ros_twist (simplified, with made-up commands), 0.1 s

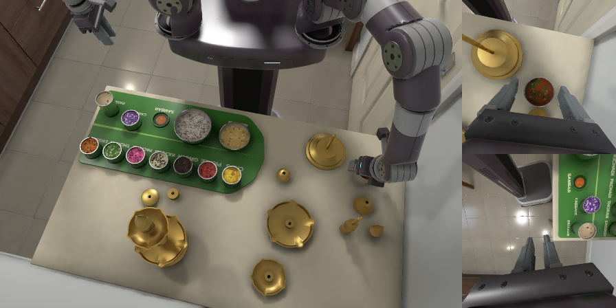R 61 -410 196, -4 20 -98, 100 1 -4, 20. L 363 366 63, -34 4 -94, 14 99 -1, 80. Base. Camera 754 23 1007, -40 -5 -92, -9 100 -1

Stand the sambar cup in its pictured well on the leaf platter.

right_twist: {linear: {x: 0.000, y: 0.000, z: 0.000}, angular: {x: 0.00, y: 0.00, z: 0.00}}
right_gripper: {position: 0.020}
left_twist: {linear: {x: 0.004, y: 0.004, z: -0.056}, angular: {x: 0.07, y: 0.07, z: 0.00}}
left_gripper: {position: 0.080}
cmd_vel: {linear: {x: 0.000, y: 0.000}, angular: {z: 0.00}}
